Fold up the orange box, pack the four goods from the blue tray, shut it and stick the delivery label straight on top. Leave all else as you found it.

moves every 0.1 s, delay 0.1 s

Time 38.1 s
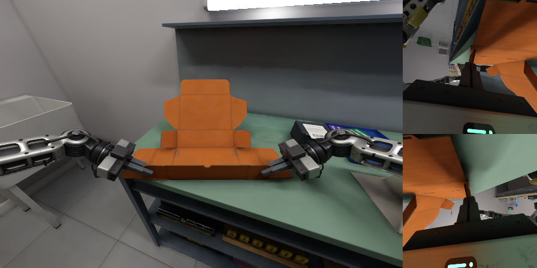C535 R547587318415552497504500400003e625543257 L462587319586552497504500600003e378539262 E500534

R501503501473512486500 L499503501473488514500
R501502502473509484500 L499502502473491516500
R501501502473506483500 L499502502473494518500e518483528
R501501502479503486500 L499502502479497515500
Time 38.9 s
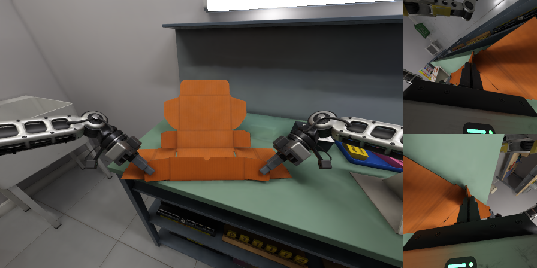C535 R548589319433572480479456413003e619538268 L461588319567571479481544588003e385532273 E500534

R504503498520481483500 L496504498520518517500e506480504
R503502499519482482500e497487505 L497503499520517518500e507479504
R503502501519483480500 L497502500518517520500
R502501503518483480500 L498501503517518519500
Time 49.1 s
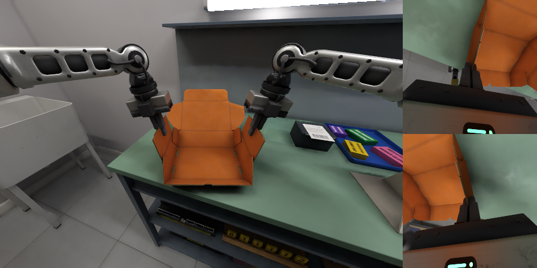C535 R544565339474596501596526499002e604522283 L466565340526597500597474499002e403514287 E500534

R522509501500500520500 L477510500500500480500
R514506501500500512500 L486507500500500488500
hold
R501501500
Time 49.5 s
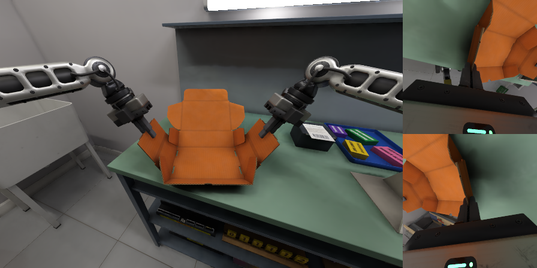C535 R550568339456590501590544500002e612528277 L460567339544590500590456499002e394521281 E500534

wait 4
R500502500499500500500
hold
L500501500500500500500
hold
hold
R500502500499500500528 L500501501500500500528
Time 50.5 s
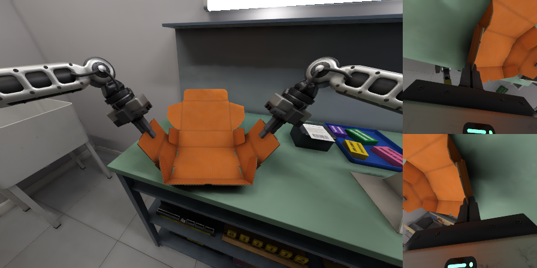C535 R551568339456590501590544499002e612528277 L460568339544590500590456499002e394521281 E500534

hold
hold
hold
R507491500500500501500 L493491500500500499500
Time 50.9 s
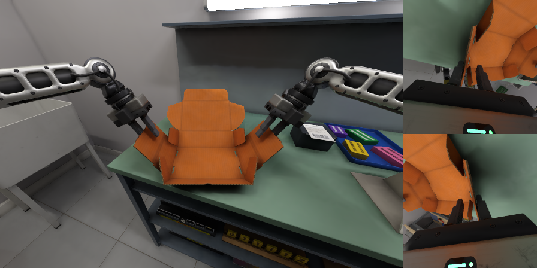C535 R551568338456590500590544499030e612528277 L460568339544590500590456499030e394521281 E500534

R519476500500500504500 L481477500500500496500
R522471500500503504506 L480471496498494496505
R515478502499507500500e502490496 L492477489493484501500
R506488505497510495507e497487500 L505485483490476506507
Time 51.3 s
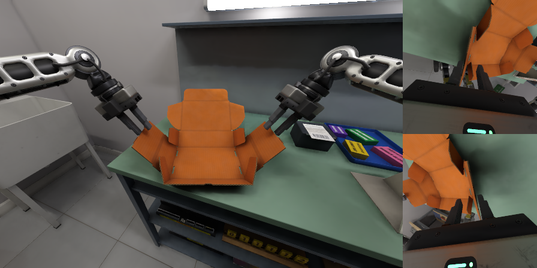C535 R557560339452588501588548497036e614527274 L454560339547588501588453503035e391520277 E500534

R500495506496512493500 L513492480488471510500
R497498505496514491508 L517497478488469510506e507479498
R496499505496514490500 L520499477489468508500e508479498
R495498506496515490511 L522502476492467505505e506482497
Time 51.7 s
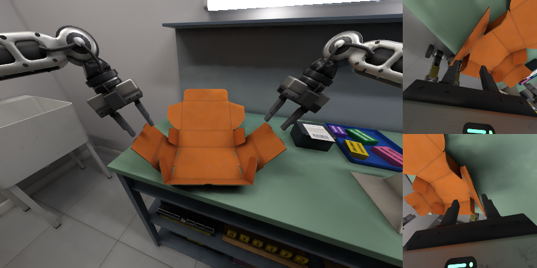C535 R558557341463593504590537476051e610521277 L460555329534594503580470551048e392510275 E500534

R494498507496517489500 L525506475496466503500e505483496
R494497507495519488511 L528510473499465501503
R494498506494520487500 L529513473503465499500
R494498506495519488509 L529515474505466498503
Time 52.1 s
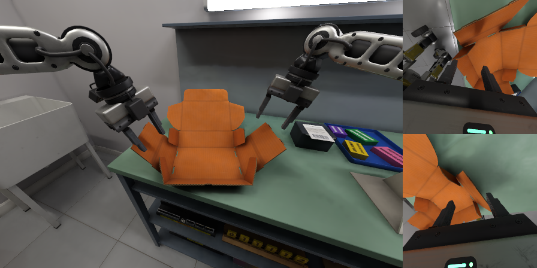C535 R555556344481598505585518450073e602515283 L471559318526596514545475586056e395503273 E500534

R495497506496518488500 L527517475506469497500
R497497505496515490503 L522523480505475498500e524478506
R497499503497509494500 L514531487503483498500e524488511
R499500501499505497500 L507528493501491498500e516498511
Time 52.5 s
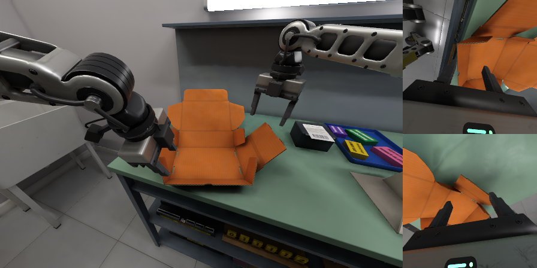C535 R553554346498600501572502430085e594511288 L482568308518593532507466594059e406495276 E500534

L502514497e506502506
R499499500 L500502499500499500500e501501502
L500499500e500501500
hold
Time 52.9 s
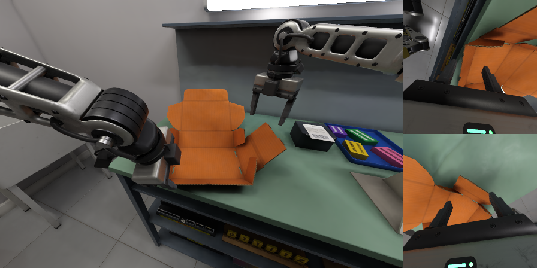C535 R553554346500600500570500428085e594511288 L483574307518592534501466594059e407495278 E500534

hold
hold
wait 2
L500500501
hold
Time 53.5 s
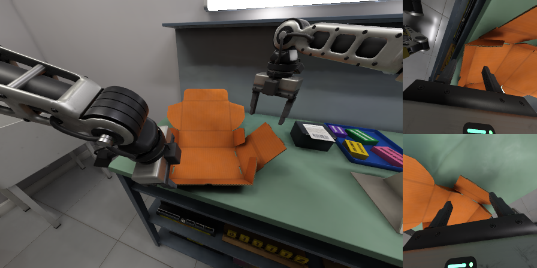C535 R553554346500600500570500428085e593511288 L483573307518593533501466594059e407495278 E500534

hold
hold
R493505508500511500500 L501506502
R487510516500522500500 L502513504
R484513519499525500500 L503517505
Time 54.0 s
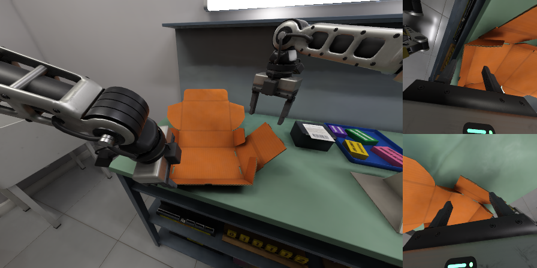C535 R552555348500600500565500424085e592511289 L483574307518593534501466594059e407496279 E500534

R484514518500525500500 L503516505
R484513518501526500500 L503515505500499500500
R485513518500526500500 L503515505
R485513518500525500500 L503516505
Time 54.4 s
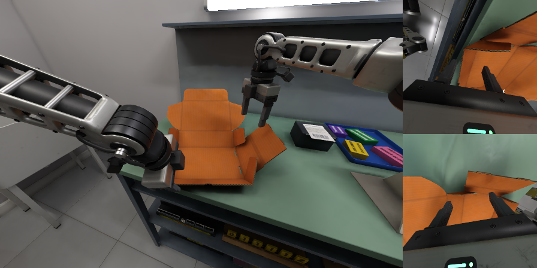C535 R544561357500600500526500403085e579514296 L484582310517593533500466594059e411499284 E500534

R485512517500523500500 L502515504500500500460e507505508
R491507510501514500500 L501509502500500500460e505501504
R497502503501505500500 L501502501500500500461
hold
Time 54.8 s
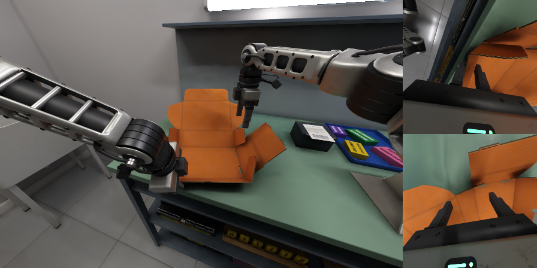C535 R539566362500600500499500400085e572516298 L485588311517593533500466594017e413501286 E500534

hold
hold
L498507498496500501500
L498505506490500501500
